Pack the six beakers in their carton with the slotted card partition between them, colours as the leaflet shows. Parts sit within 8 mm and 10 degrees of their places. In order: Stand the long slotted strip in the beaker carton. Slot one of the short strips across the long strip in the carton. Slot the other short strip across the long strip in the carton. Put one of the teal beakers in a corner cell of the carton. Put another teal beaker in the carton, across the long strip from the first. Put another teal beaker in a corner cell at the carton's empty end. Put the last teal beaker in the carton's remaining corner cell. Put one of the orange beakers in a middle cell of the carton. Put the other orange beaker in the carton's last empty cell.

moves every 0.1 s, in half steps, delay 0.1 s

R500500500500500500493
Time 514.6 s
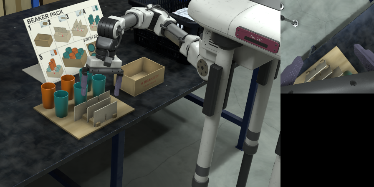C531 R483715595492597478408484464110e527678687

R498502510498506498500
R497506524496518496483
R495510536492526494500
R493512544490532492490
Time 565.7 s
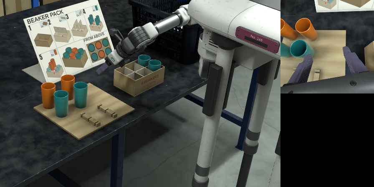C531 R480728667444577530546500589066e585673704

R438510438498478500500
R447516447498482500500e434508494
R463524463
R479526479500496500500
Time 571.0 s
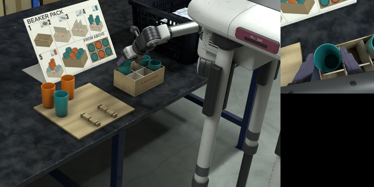C531 R500739702456577546573501569054e613681699

R500524500
R500512500
R500504500500500502510
R500502500500500502509
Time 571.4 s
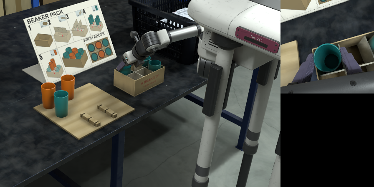C531 R501744702456577546573501569054e612685699

R500500500500500500500
R500500500
hold
hold
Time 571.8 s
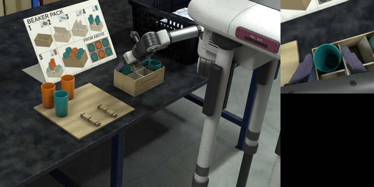C531 R501745702456577546573501569063e612685699

hold
R500478498
R498454496
R483436478500494500500
R467436459500488500500
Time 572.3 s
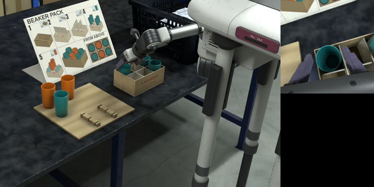C531 R500741702456577546573501569063e613682699

R448458437500482500500e444468514
R436482422500476500500
R432494414500474500500
R432496414500474500503
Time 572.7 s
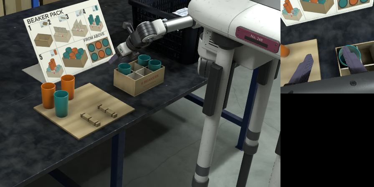C531 R492731692451577541565501576063e602676702

R432496416500476500500
R432496416500476500500e406496505
R432496414500474500500e410490501
R432494414500474500500e408494495
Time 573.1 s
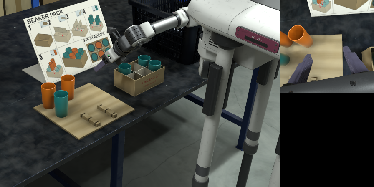C531 R478730673445577531550501586066e583676704

R434494414500474500500
R434496414500474500500
R434494414500474500500
R434496416500476500500
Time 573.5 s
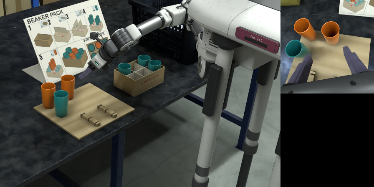C531 R463729655440577521533500594066e563675702

R442506424500480500500
R450520435500484500500
R467526457500490500500
R481528477e474512491
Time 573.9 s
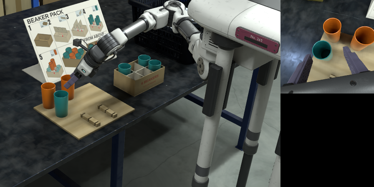C531 R450730638438578511517500599066e546677697

R494518490500498502500e490506496
hold
hold
R500500502
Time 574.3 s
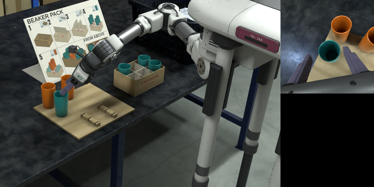C531 R446734633437577509514500599066e542679696

hold
hold
R492510504500500500497
R484522506
R480532507
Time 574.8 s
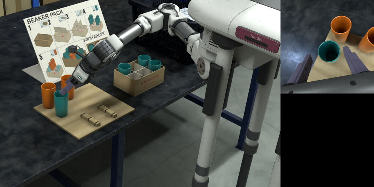C531 R446734634437577509514500599066e542679696

R480536505
R486532502500500500496
R492524502
R496512500498500500495
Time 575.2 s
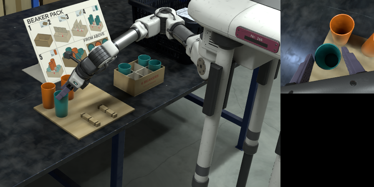C531 R442742635437577509514500599060e540684695

R498504500
R500500500500500500500
R500500500502500500496
R500500500
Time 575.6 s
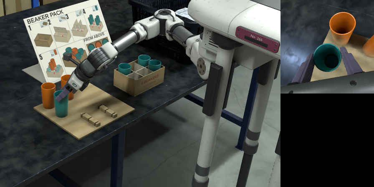C531 R441743635437578508514500599055e539685695

R500500500500500500496
hold
R500500500500500500496
R500500500500500500505
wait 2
R500474500
R502446502500502500500
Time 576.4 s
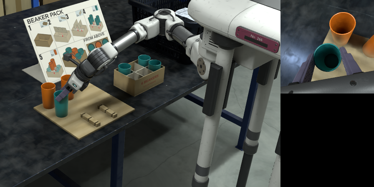C531 R441744635437578509514500599053e539685695

R510420508500506500500e512450502
R522406517500510500500e524438503
R541412533500520500500
R557430550500528500500
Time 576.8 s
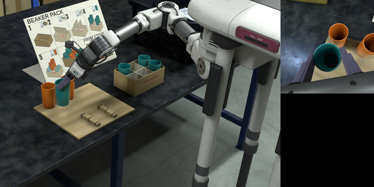C531 R443731636438577510517500599053e542676695

R570456560500534500500
R576480564500538500500
R578494566500540500500
R578500566500540498500
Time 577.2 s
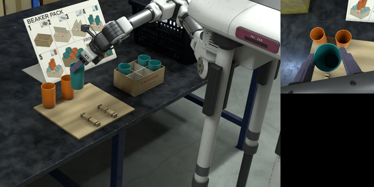C531 R458718648442577525540500592053e554668699

R580502564500538498500
R580502564500538500500
R580502564500540500500e564484506
R580502564500540498500e560486502
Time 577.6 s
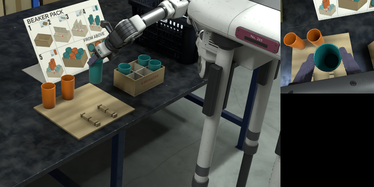C531 R475717662451577540564500577053e568667701

R580500564500538498500
R582500564500538500500
R582502562500538500500
R580502560500538500500
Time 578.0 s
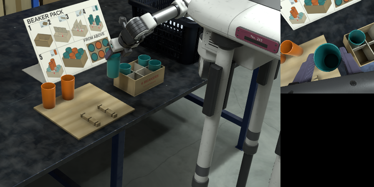C531 R490717674463578551581500559053e582665702

R576500558500538498500
R569500552500534498500
R553500541502526500500
R537500527502516500500
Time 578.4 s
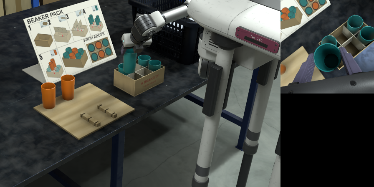C531 R506718686479578559594500534053e596665701

R518500513500508500500
hold
hold
hold
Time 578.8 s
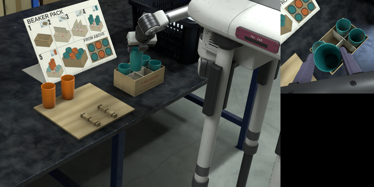C531 R513718691485578561597500524053e600665700

R500518500
R500540500
R500556500
R500560500
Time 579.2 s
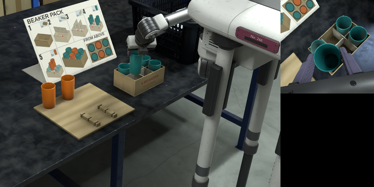C531 R513723691485578561597500524053e600667700

R500566500
R500568500
R500560500
R500550500
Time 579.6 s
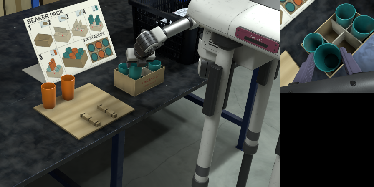C531 R513737692485578561597500524053e597673702

R502536500
R502524500
R500512500
R498504500500500500510
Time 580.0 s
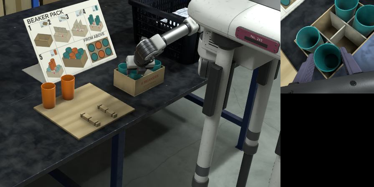C531 R513744692485578561597500524053e596677703

R500502500
hold
hold
hold
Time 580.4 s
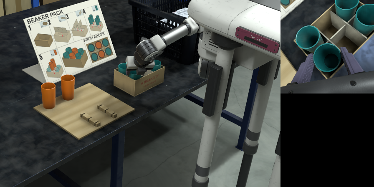C531 R513745692485578561597500524056e596678703

hold
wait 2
R494478504
R484454506500498500500
R468438499500490500500
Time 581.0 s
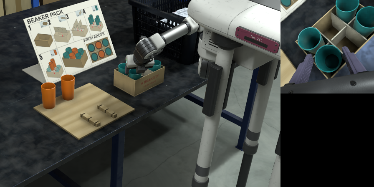C531 R512741692485578561597500524063e596677703

R454436485500482500500
R443456472502472500500
R437480462502466502503
R429492462500464502500e458494501
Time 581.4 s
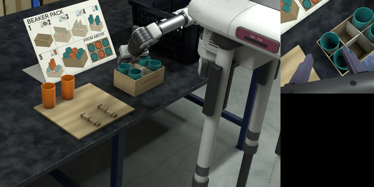C531 R502731688476577559592500539063e592671703

R423496464500464500500
R421496466500464500500
R421496468500466502500
R421494468500466502500
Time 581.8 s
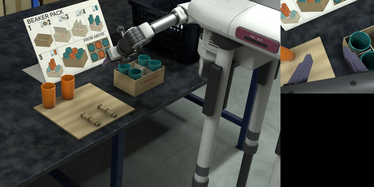C531 R488730681463577551581500559066e582671703

R421494466502464502500
R421494464502464502500
R421496466500464500503
R421496466500464500500e458500495
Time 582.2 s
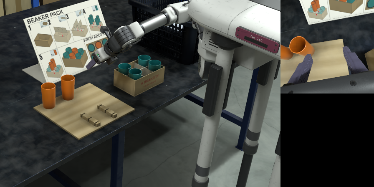C531 R471729674450576541563500578066e573672703

R423496466500466502500
R429506468500470502500
R437520472500474502500
R455528481500484502500
